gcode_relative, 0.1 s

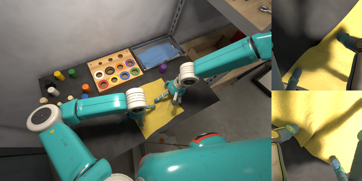R 386 -5 15, 1 5 -100, 95 30 2, 82, tips 0 -47 123, 95 0 110, 0 48 123, -96 0 108. L 299 191 14, -1 -5 -100, 96 29 -2, 88, tips 0 51 123, 96 0 109, 0 -51 123, -96 0 108. Base. Camera 157 236 642, 40 -8 -91, -12 -99 4

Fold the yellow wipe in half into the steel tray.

T1 G91 G1 X0.0 Y0.0 Z0.0 A0.0 B0.0 C0.0 S75.3
T1 M100 (thumb) 0.0 1.1 0.0
T1 M100 (middle) 0.0 -2.1 0.0
T2 G91 G1 X-0.7 Y-1.0 Z0.8 A0.0 B-0.6 C0.4 S87.1
